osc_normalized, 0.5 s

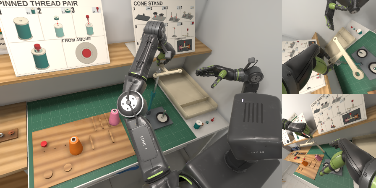R 358 -285 1183, 16 89 -42, 98 -18 0, 96, tips 15 -12 123, 21 106 124, 4 106 125, -13 107 122, -28 104 102. L 519 -117 1216, 26 -3 -96, 16 99 1, 8, tips 15 -30 124, 15 -61 125, 7 -45 62, -10 -43 56, -22 -41 51. Base. Camera 43 415 1681, 53 -48 -70, -56 -81 14

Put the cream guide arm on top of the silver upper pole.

[0.000, 0.000, 0.000, 0.000, 0.000, 0.000, -1.00, 0.000, 0.000, 0.000, 0.000, 0.000, 0.000, 0.000, 0.000, 0.000, 0.000, 0.000, 0.000, 0.000, 0.000, 0.000, -0.012, 0.008, -0.046, -0.030, -0.051, -0.032, 1.00, 0.000, 0.000, 0.000, 0.000, 0.000, 0.000, 0.000, 0.000, 0.000, 0.000, 0.000, 0.000, 0.000, 0.000, 0.000, 0.000, 0.000, 0.000]
